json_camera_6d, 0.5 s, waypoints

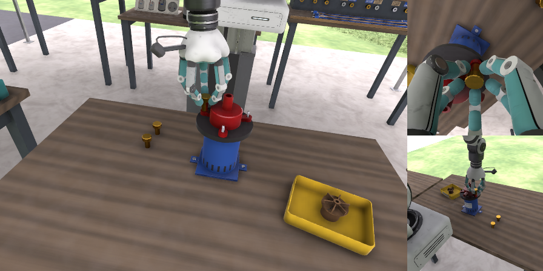R 4 -94 592, 3 82 57, 55 -49 68, 32, tips 0 -24 147, 22 -7 146, 14 19 146, -14 19 146, -23 -7 146. Base. Camera 475, 7 -79 -60
{"arm": {"position": [0.004, -0.094, 0.592], "rotation": [-0.838, -0.289, 0.463, 0.545, -0.488, 0.682], "gripper": 0.032, "thumb": [0.000, -0.024, 0.147], "index": [0.022, -0.007, 0.146], "middle": [0.014, 0.019, 0.146], "ring": [-0.014, 0.019, 0.146], "little": [-0.023, -0.007, 0.146]}, "base": [0.000, 0.000, 0.000]}

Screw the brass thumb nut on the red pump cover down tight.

{"arm": {"position": [0.004, -0.094, 0.591], "rotation": [-0.819, -0.307, 0.485, 0.573, -0.475, 0.667], "gripper": 0.022, "thumb": [0.000, -0.018, 0.147], "index": [0.018, -0.006, 0.146], "middle": [0.011, 0.015, 0.146], "ring": [-0.011, 0.015, 0.146], "little": [-0.017, -0.006, 0.147]}, "base": [0.000, 0.000, 0.000]}
